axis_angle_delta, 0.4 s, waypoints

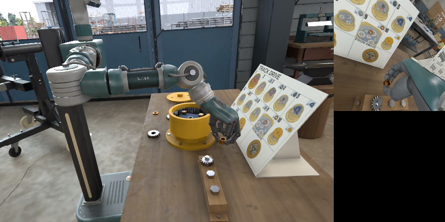R 526 -555 120, -2 -3 -100, 87 -49 0, 12, tips 15 33 124, 24 59 125, 7 60 126, -10 41 58, -21 40 53. Base. Camera 305 -1056 453, 10 91 -40, 99 -13 -6

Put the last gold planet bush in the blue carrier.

position: -3.6 9.2 2.9; rotation: 0.38 0.54 -0.75 0.5; gripper: 0.0; thumb: 0.1 1.5 -0.5; index: -0.1 -0.5 -0.2; middle: -0.1 -1.0 -0.4; ring: 0.0 0.1 -0.1; little: 0.0 0.0 0.0
base: 0.0 0.0 0.0
